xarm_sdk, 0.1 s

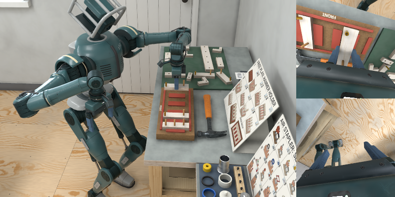R 344 -338 1043, 0 0 -100, 0 -100 0, 110. L 417 152 995, 1 1 -100, -50 86 0, 37. Base. Camera 1162 -1087 1899, -50 66 -56, 81 59 -3
right.set_servo_cartesian([343.8, -338.0, 1042.5, 180.0, 0.0, 0.0])
right.set_gripper_position(850)
left.set_servo_cartesian([417.1, 152.5, 994.7, 180.0, 0.7, -149.7])
left.set_gripper_position(284)
base.move(0.0, 0.0, 0.0)

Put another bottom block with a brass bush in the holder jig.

right.set_servo_cartesian([343.7, -338.4, 1042.1, 180.0, 0.0, 0.0])
left.set_servo_cartesian([447.4, 110.2, 983.7, 180.0, 0.7, -150.2])
left.set_gripper_position(214)
